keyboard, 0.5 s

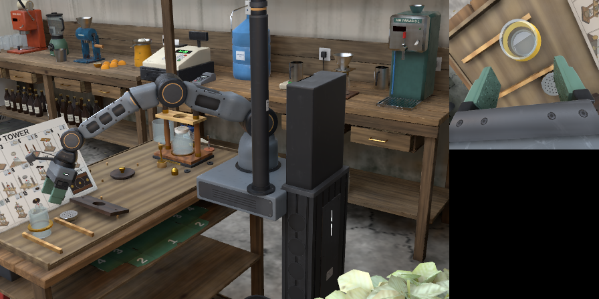R -567 698 1541, -41 88 -25, -52 0 85, 76. Base. Camera 833, -1 34 94, 100 4 0

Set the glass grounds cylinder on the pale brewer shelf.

> a9 f5 s11
